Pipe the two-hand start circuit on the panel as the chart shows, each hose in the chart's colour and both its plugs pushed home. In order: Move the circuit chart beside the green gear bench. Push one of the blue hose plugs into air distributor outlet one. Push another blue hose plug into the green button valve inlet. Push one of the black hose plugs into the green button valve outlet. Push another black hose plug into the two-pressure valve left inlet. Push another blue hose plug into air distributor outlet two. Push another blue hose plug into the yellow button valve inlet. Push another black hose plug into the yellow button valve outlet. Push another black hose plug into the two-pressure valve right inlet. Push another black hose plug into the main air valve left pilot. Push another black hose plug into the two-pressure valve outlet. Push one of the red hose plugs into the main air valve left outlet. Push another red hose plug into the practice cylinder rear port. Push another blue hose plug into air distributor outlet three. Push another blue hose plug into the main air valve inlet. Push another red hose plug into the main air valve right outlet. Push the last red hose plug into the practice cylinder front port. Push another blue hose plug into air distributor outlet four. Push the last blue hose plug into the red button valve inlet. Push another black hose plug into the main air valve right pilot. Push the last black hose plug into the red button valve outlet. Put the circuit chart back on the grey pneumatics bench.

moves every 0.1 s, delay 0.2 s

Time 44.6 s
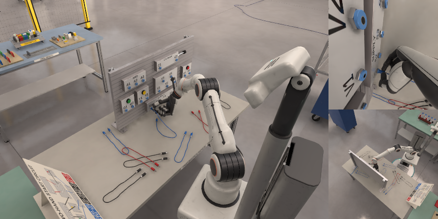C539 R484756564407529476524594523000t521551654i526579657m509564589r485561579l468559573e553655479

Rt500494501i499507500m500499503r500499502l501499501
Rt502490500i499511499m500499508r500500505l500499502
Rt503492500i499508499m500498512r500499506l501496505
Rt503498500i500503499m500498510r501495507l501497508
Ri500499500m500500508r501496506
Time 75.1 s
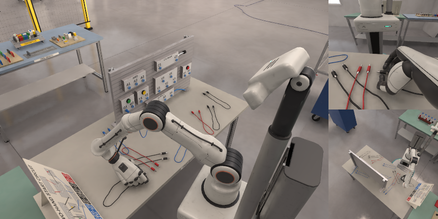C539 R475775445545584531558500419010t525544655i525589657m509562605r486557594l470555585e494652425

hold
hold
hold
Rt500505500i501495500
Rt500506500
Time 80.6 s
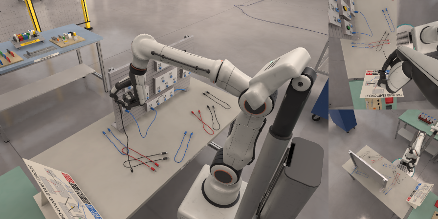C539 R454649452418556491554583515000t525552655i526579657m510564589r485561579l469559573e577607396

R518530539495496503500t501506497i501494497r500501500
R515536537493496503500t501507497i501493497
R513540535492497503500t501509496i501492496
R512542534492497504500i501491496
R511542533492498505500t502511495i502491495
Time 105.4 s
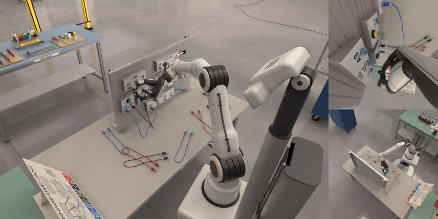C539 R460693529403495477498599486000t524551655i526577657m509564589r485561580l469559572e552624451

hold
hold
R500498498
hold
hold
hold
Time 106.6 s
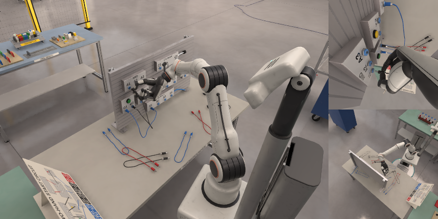C539 R458693529403495477498599486000t524551655i527577657m509564589r485561580l469559572e551624452

R498499501
R498499501
hold
hold
Rt501507497i501493496
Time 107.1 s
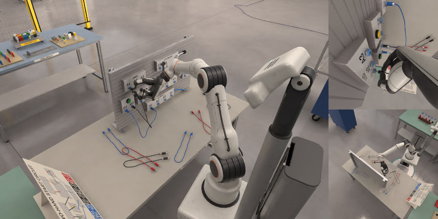C539 R457693531403495477498599486000t524551655i527577657m509564589r485561580l469559572e551625453

Rt501506498i501494497
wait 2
Rt501509496i501492496m500500501l501500501
R500498500t501510496i501490495
hold
Rt502511495i502489494
R499499500t502513494i503487493m500500499
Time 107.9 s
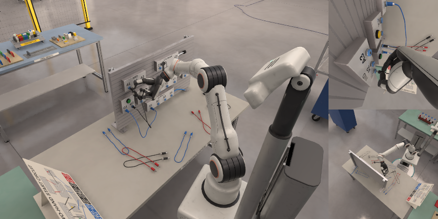C539 R457693531403495477498599486000t524551655i526577657m509564590r485561580l469559573e551625453

Rt502515493i503485492
Rt502517491i503484490
Rt503519491i503482489
R499498500t503520489i503480487
R499498500
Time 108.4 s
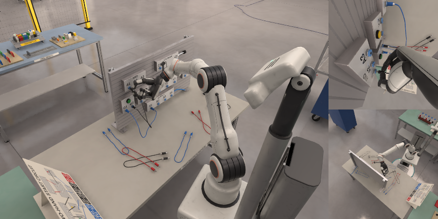C539 R456693531403495477498599486000t524552655i528577658m509564589r485561580l469559573e551626453

Rl500500499
hold
R500498500
R499498501
R497499502
R495498504
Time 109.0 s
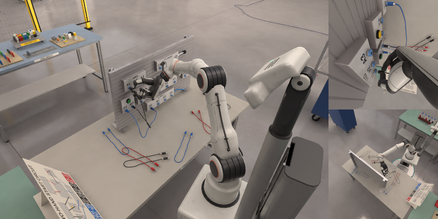C539 R456693531403495477498599486000t524552655i527577657m509564589r485561580l468559572e550626454

R494498505
R493498506
R494499504
hold
hold
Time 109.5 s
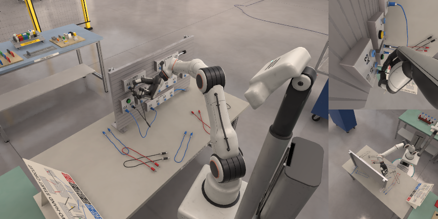C539 R455693533403495477498599486000t522552654i527578658m509564589r485561580l468559572e550627455

R499499499
R501499497t506520490
R502499497
hold
Rt504516493i502483490r500500499
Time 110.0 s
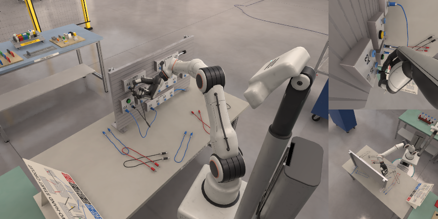C539 R455693533403495477498599486000t523552655i527577658m509564589r485561580l468559572e550627455

Rt504511495i501488493m500501499r500501498
Rt503509496i500489494
Rr500500499
Rt503511495m500499501
Rt503510495i502490494
Rt502505498i501495497m500500501
Rt500499500i500500501m500501499
Ri500501500
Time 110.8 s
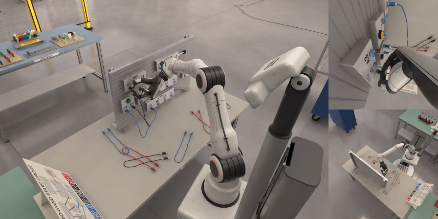C539 R455693533403495477498599487000t524551655i526577657m509564589r486561579l468559571e550627454

Rt500498500i500502500
Rt500498500i499503500
Rt500497500i499504500
Rt501492499i499511499m500498507r500497504l500499502
Rt501494499m500499508r500497509l501497507
Rt500498499i499506499m500497511r500498506l501498505
Rt500502500m500499510r500499509l502498508
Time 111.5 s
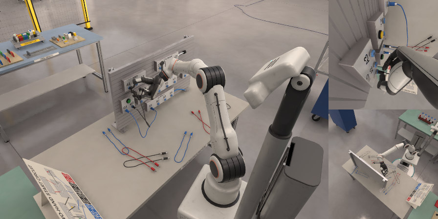C539 R455693532403495477498599486010t524544655i525586657m509563591r486559581l468559573e550627454

Rr500499507
Rr500499507l501499506
Rm499500503r500500503
Rl500500502
hold
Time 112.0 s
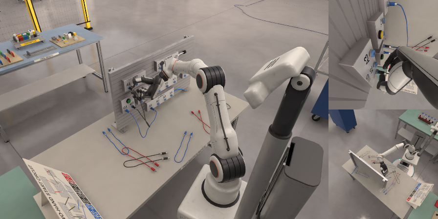C539 R455693532403495477498599486010t524544655i525590657m509562604r486557593l470556584e550627454

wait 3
R506499501
R514500505
R522501504
R527501498
R532510495504503499500
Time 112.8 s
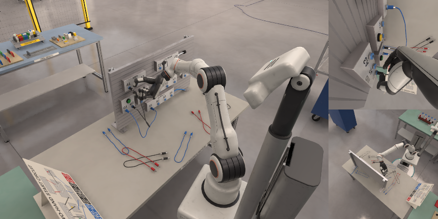C539 R460694534403495477498599486010t524544655i525590657m509561605r486557593l469556584e552627455

R535523496510508497500
R534534497515513495500
R531537497517515494500
R531538495518517493500
R531539493517518491500
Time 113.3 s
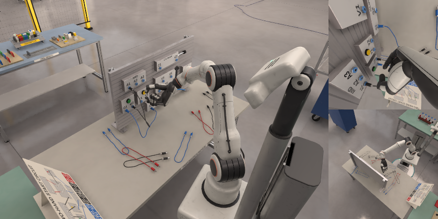C539 R476705534401501490501600503010t524544655i525590657m509561605r486557593l469556584e558620447

R533539491515519487500
R537539491514519483500
R540537492512516479500
R542535491510514475500
R540530491508512472500
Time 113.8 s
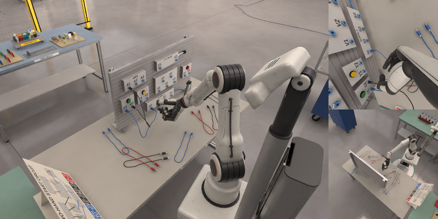C539 R497730532406524526531590530010t524544655i525590657m509561605r486557593l469556584e561612430

R539526489507509471500
R533520490507507474500
R526515491506506479500
R521513492505505482500
R522513491505505483500
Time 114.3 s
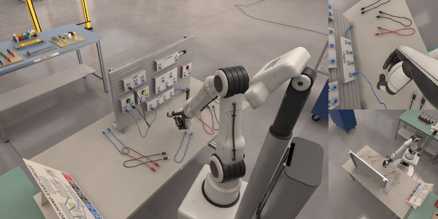C539 R516742529428555542569564534010t524544655i525590657m509561605r486557593l469556584e561610423

R527515488505507479500
R532517485505509476500
R534521482503511475500
R532522482500513477500
R526523482498514480500
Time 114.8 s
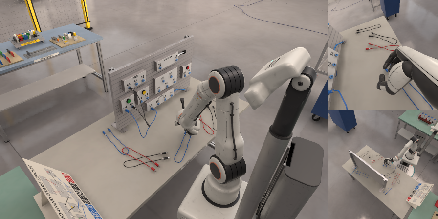C539 R533751523458572555591531529010t524544655i525590657m509561605r486557593l469556584e556610424

R520521483496513484500
R514518485496511488500
R510514487496509491500
R505508492
hold
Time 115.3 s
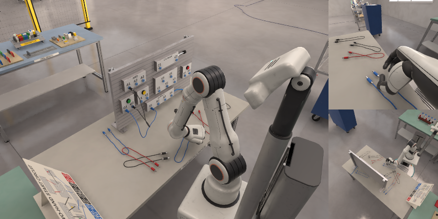C539 R548764513496583555600501506010t524544655i525590657m509561605r486557593l469556584e542618437

hold
hold
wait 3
R500500501
hold
R500500501
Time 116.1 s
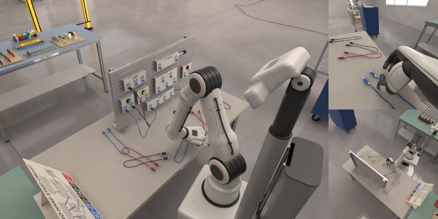C539 R548764512498584555600500505010t524544655i525590657m509561605r486557593l469556584e541619437

hold
hold
R500501501
R499506509
R498511519500501500500
R498513524
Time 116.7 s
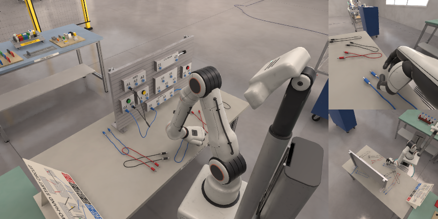C539 R548765514498584555600500505010t524544655i525590657m509561605r486557593l469556584e540620439

R498513523
R499512514
R499511504
R500509499
R500506499
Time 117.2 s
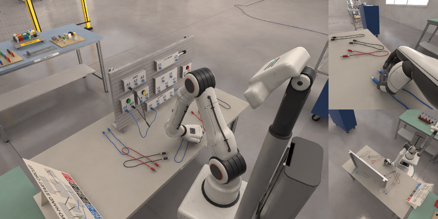C539 R547772524498584554600500504010t524544655i525590657m509561605r486557593l469556584e538626448

R500503499
R500502499
R501502499
hold
hold
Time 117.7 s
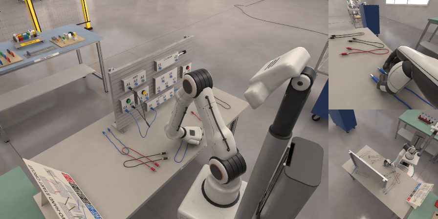C539 R547775523498584555600500504010t525545655i525590657m509561605r486557593l469556584e536628450

hold
Rt500504500i501495500
hold
R500501500
Rt499503500i500495500
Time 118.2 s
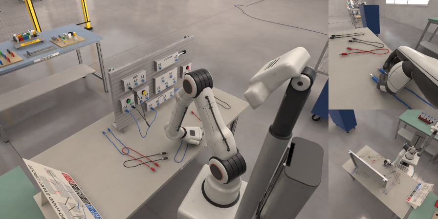C539 R547775523498584555600500504007t525546654i525587656m509561605r486557593l469556584e536628450

hold
Ri500495500
Rt499503500i500495500
Rt499501499i500498499
Rt500506498i501494497m500500497r500500497l501500498
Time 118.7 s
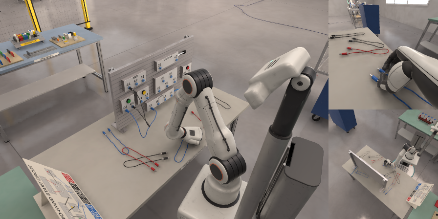C539 R547775524498584555600500504001t525549654i526582657m508561605r486557593l469556584e536628450

Rt501510496i502490495m500500495r500500496l501501496
R501499499t501510496i502490495r500500496
R501495499m500500495r500500496l501501496
R501488500t501508497i501492496m500500496r500500496l501501497
R500481500t501504499i501495498m500500496r500501496l501501497
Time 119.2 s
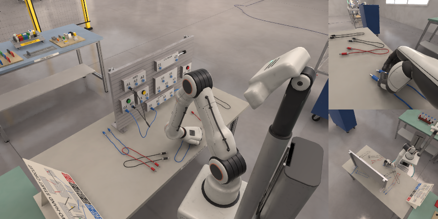C539 R547775523498584555600500504000t524552654i526579656m509562600r486557589l470557580e536628449

R500483499t501503499i501496499m500500496r500501496l500501497
R500491499m500500496r500501496l500501497
Rt501504498i501495497m500500496r500501496l500501497
Ri500496498m500501496r500501496l500501497
Ri500495498
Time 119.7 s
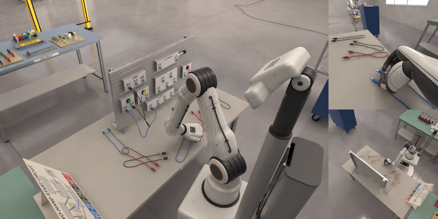C539 R547768523498584555600500504000t524552654i527579657m509562593r486558583l470558575e539624445

R502494500500496501500m500502498r499502498
R503486500499490503500l500500499
R506476502498485506500t501505498i501495497r499502499
R509468504499481508500t500506498i501494497
R508463510500478509500t501507497i502493496
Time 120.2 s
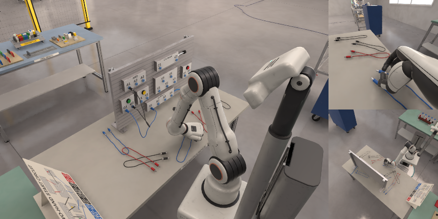C539 R547765524490584553599503514000t524552654i526579657m509564589r486560580l469559572e546618439

R502461517500476509500t501508497i502492496
R492462524500477510500t502509496i502491495
R483464528500479511500t502510496i501490495
R477468530500482513500
R474472530499486516500t502511496
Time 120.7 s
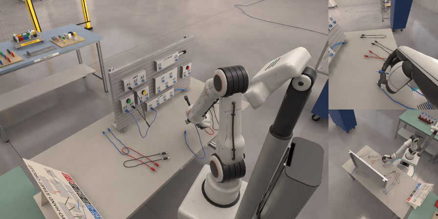C539 R545746532456580541583519552000t524552654i527578657m509564589r485561579l469559572e563609422

R472478529497490519500
R470481530496492522500
R469487531494493523500
R471497530491494523500
R475510527488495522500
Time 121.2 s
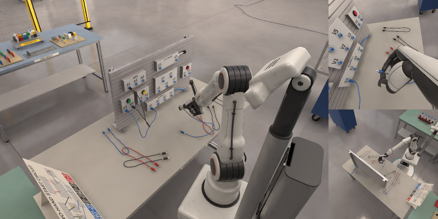C539 R528733547425562524559546566000t524552655i526578657m509564589r485561579l469559572e565612432

R480521522485496520500
R485528517483496517500
R488532514481495515500
R489533514479494511500
R488534515478493506500
